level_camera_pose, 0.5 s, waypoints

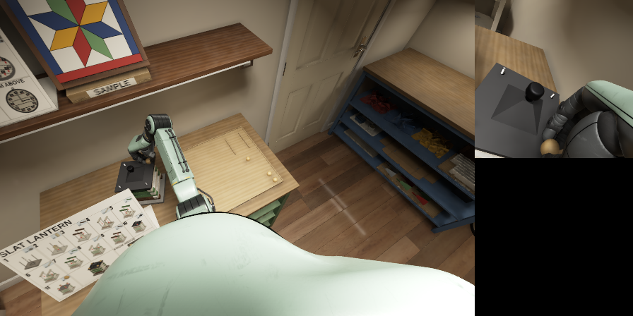R -400 745 484, 0 100 0, -99 0 15, 15, tips 19 39 148, 31 73 150, 8 74 149, -13 48 74. Base. Camera 936, 0 83 55, 100 0 0
R400686371500600500401500515015t500500500i500500500m500500500r500500500 B500500500

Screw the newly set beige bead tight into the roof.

R400686371500600500433500575000t502511497i499494498m500495498r500502494
